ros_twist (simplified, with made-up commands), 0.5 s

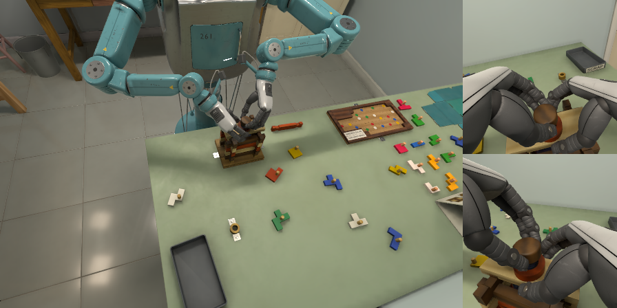R 507 -1 145, -1 68 -73, 100 4 2, 41, tips 17 16 124, 24 72 125, 7 72 124. L 505 12 187, 10 -50 -86, -98 -19 0, 27, tips 15 -25 124, 23 -66 125, 6 -67 125. Base. Camera 942 -229 761, -48 23 -85, 28 95 10

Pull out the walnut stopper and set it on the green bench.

right_twist: {linear: {x: -0.001, y: -0.001, z: -0.009}, angular: {x: 0.00, y: 0.00, z: 0.00}}
right_gripper: {position: 0.026}
right_thumb: {thumb_x: 0.000, thumb_y: 0.000, thumb_z: 0.000}
right_index: {index_x: 0.000, index_y: 0.000, index_z: 0.000}
right_middle: {middle_x: 0.000, middle_y: 0.000, middle_z: 0.000}
left_twist: {linear: {x: -0.001, y: -0.001, z: 0.046}, angular: {x: 0.00, y: 0.00, z: 0.00}}
left_gripper: {position: 0.011}
left_thumb: {thumb_x: 0.000, thumb_y: 0.000, thumb_z: 0.000}
left_index: {index_x: 0.000, index_y: 0.002, index_z: -0.002}
left_middle: {middle_x: 0.000, middle_y: 0.003, middle_z: -0.002}
cmd_vel: {linear: {x: 0.000, y: 0.000}, angular: {z: 0.000}}
